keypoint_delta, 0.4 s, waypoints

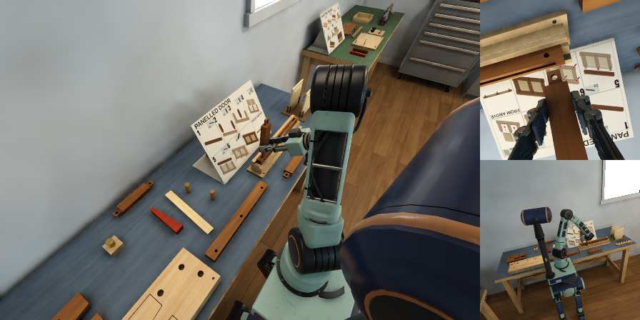R 122 667 683, -68 56 47, -57 0 -82, 39. Base. Camera 835, 1 74 67, 100 -1 0

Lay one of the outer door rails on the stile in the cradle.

R499507502476498468521498533 B500500500
